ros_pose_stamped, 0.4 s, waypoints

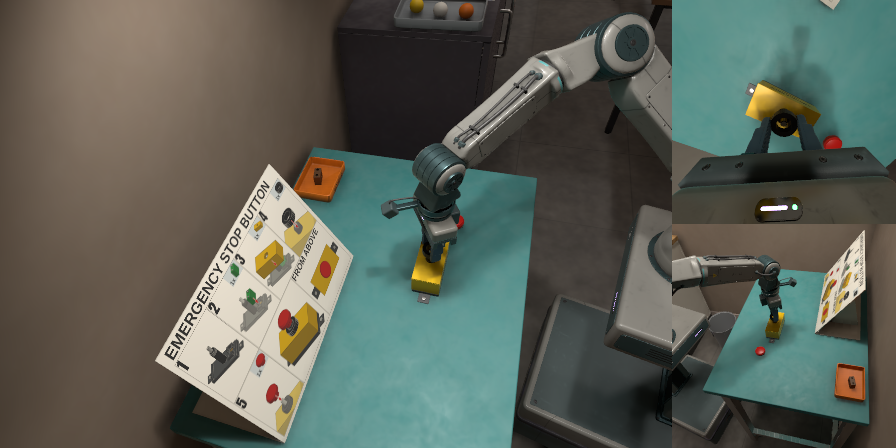R 538 252 92, 2 0 -100, 68 -74 2, 37. Base. Camera 349 817 893, 38 -52 -77, -87 -48 -11
pose: {position: {x: 0.5382, y: 0.2517, z: 0.0920}, orientation: {x: 0.932, y: 0.363, z: 0.007, w: 0.005}}
gripper: {position: 0.0367}
base: {forward: 0.0000, left: 0.0000, turn_left: 0.000}

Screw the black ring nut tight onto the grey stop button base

pose: {position: {x: 0.5369, y: 0.2526, z: 0.0781}, orientation: {x: 0.932, y: 0.363, z: 0.007, w: 0.005}}
gripper: {position: 0.0267}
base: {forward: 0.0000, left: 0.0000, turn_left: -0.001}
